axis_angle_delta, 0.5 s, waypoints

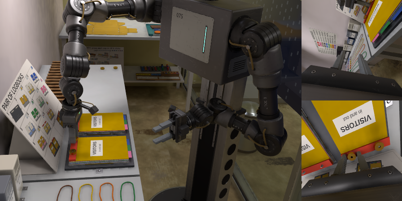R 568 -128 904, 0 -1 -100, 64 77 -1, 32. L 366 113 969, 99 -6 -10, -10 1 -100, 40. Base. Camera 1024 861 1616, -57 -68 -46, -78 62 5

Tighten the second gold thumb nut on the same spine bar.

right position: 0.0 0.0 0.1; rotation: 0.01 -0.02 -1.00 2.1; gripper: 1.2
left position: 0.0 0.0 0.0; rotation: -0.15 -0.84 0.52 0.1
base: 0.0 0.0 0.0
